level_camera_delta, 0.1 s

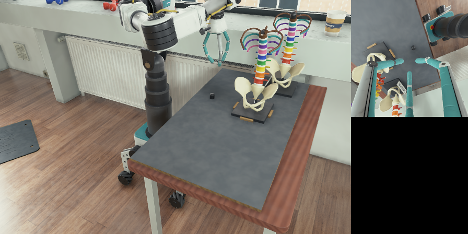R 173 491 1182, 9 99 12, -9 -11 99, 40, tips 0 -26 199, 23 13 200, -23 13 199. Base. Camera 1451, -2 55 83, 100 4 0

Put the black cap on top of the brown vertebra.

R492568515493486503499t500501500i500500500m500500500 B500500500
